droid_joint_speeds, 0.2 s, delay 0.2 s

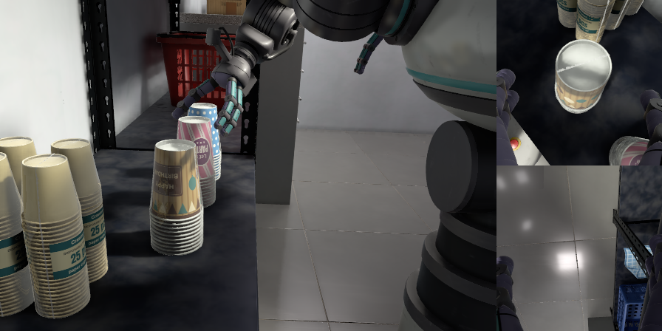R joints 140 -7 54 96 -33 -58 -22, 272 46 229, 0 0 -100, 0 100 0, 83, tips 0 -50 96, 8 49 97, -8 49 97. L joints 137 -14 -26 139 157 30 51, 133 328 169, -50 50 -71, 70 71 0, 81, tips 0 47 96, 8 -46 97, -8 -45 97. Torso joints 149. Camera -376 268 290, 94 -1 -34, 1 -100 4

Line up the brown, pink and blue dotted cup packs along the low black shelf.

[0.00, 0.00, -0.01, 0.02, -0.01, 0.02, 0.01, 0.00, 0.000, 0.000, 0.000, 0.000, 0.000, 0.000, 0.000, 0.000, 0.000, -0.66, 0.20, -0.12, -0.03, -0.64, -0.61, 0.74, 0.03, 0.000, 0.000, 0.000, 0.000, 0.000, 0.000, 0.000, 0.000, 0.000, 0.004]
